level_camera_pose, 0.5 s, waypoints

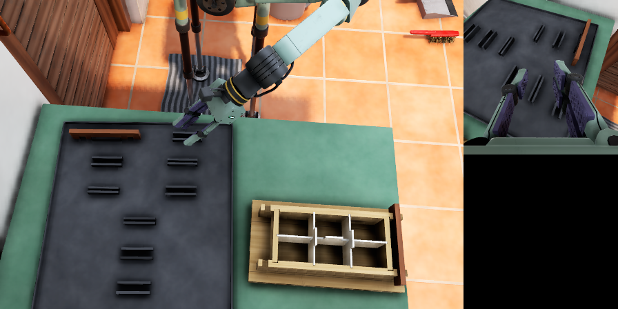R -87 887 422, -71 64 -30, -39 1 92, 38. Base. Camera 1048, 2 93 38, 100 -2 0
R478722355429564470461501592038 B500500500

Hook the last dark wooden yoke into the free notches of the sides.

R441737368422563500500500600038
